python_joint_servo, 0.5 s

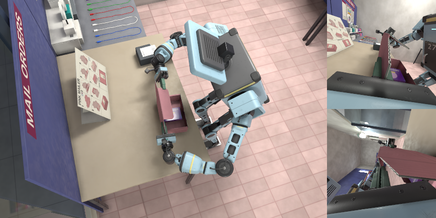R joints 56 44 -33 122 117 -40 14, 437 -60 217, 11 99 1, 35 -3 -94, 2. L joints 86 53 -71 90 -15 62 -100, 499 146 161, -12 -99 0, -99 12 0, 3. Torso joints 378. Base. Camera 712 719 1682, -14 -40 -91, -96 29 3
right.servo_j([0.972, 0.762, -0.573, 2.130, 2.050, -0.701, 0.250])
right.gripper.move(0.002)
left.servo_j([1.499, 0.932, -1.245, 1.571, -0.255, 1.088, -1.744])
left.gripper.move(0.003)
torso.move(0.378)
base.move(0.000, 0.000, 0.000)

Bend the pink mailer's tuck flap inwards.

right.servo_j([0.946, 0.730, -0.542, 2.117, 2.002, -0.733, 0.079])
right.gripper.move(0.000)
left.servo_j([1.499, 0.930, -1.245, 1.569, -0.253, 1.091, -1.744])
left.gripper.move(0.000)
